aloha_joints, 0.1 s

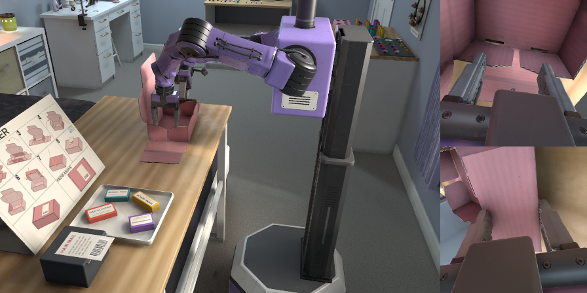R joints 49 55 120 76 -37 -88 28, 532 -246 59, -5 72 -69, 5 -69 -73, 63. L joints 112 8 46 85 -42 -64 -10, 520 38 83, 2 0 -100, -100 -7 -2, 71. Torso joints 762. Base. Camera 91 1316 750, 15 -85 -50, -98 -18 1
[1.957, 0.138, 0.803, 1.477, -0.734, -1.125, -0.174, 0.75, 0.862, 0.955, 2.097, 1.335, -0.654, -1.535, 0.484, 0.67, 0.762, 0.000, 0.000, 0.000]

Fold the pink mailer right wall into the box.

[1.936, 0.133, 0.795, 1.470, -0.744, -1.110, -0.179, 0.77, 0.930, 0.963, 2.059, 1.441, -0.731, -1.513, 0.619, 0.67, 0.762, 0.000, 0.000, 0.000]
